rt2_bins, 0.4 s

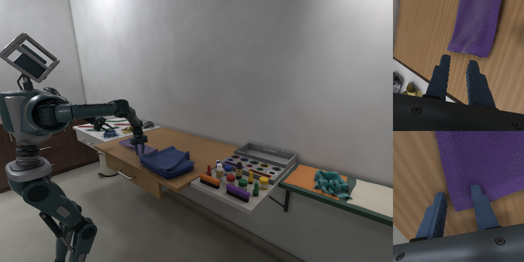R 541 -144 845, 0 0 -100, 98 -19 0, 32. L 526 227 947, 72 -33 -61, -65 0 -76, 22. Base. Camera -193 -1348 1403, 71 64 -29, 67 -74 -1

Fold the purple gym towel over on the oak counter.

0 129 128 125 127 119 130 180 128 128 128 128 128 128 204 128 128 128
